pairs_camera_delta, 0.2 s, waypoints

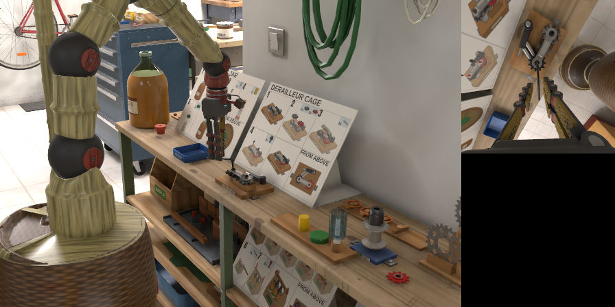R -38 -4 1772, 1 94 34, -49 30 -82, 24. Base. Camera 708, -1 -94 -35

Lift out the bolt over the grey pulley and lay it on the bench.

position x=+1 y=-14 z=-7 rotation rx=-0.1 ry=+7.7 rz=+2.6 | base forward=+0 left=+0 turn_left=+0.0
